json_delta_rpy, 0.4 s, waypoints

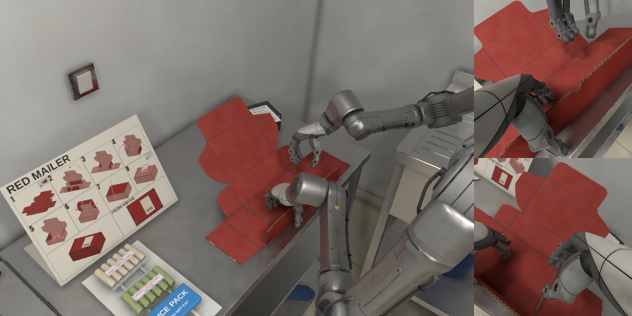R 554 -107 104, -15 15 -98, 99 8 -14, 38, tips 14 24 134, 25 78 136, 7 78 135, -12 79 131. L 514 37 20, -5 -10 -99, -95 31 2, 86, tips 10 1 133, 25 -102 135, 6 -101 135, -11 -103 132. Base. Camera 68 854 1001, 48 -60 -64, -78 -62 1

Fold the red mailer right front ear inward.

{"right": {"position": {"x": -29.8, "y": -26.4, "z": 16.2}, "rotation": {"roll": 3.6, "pitch": -7.5, "yaw": -1.7}, "grip": 0.47, "thumb": {"thumb_x": -1.3, "thumb_y": -5.9, "thumb_z": 0.0}, "index": {"index_x": 0.0, "index_y": 6.0, "index_z": 0.0}, "middle": {"middle_x": 0.0, "middle_y": 5.8, "middle_z": 0.2}, "ring": {"ring_x": 0.0, "ring_y": 5.9, "ring_z": 0.0}}, "left": {"position": {"x": -0.4, "y": 0.4, "z": -6.4}, "rotation": {"roll": 0.2, "pitch": 1.3, "yaw": -0.1}, "grip": 0.86, "thumb": {"thumb_x": 0.2, "thumb_y": -0.3, "thumb_z": 0.1}, "index": {"index_x": 0.0, "index_y": -0.1, "index_z": 0.0}, "middle": {"middle_x": 0.0, "middle_y": -6.0, "middle_z": 2.0}, "ring": {"ring_x": 0.0, "ring_y": 0.5, "ring_z": 0.0}}, "base": {"forward": 0.0, "left": -0.1, "turn_left": 0.0}}
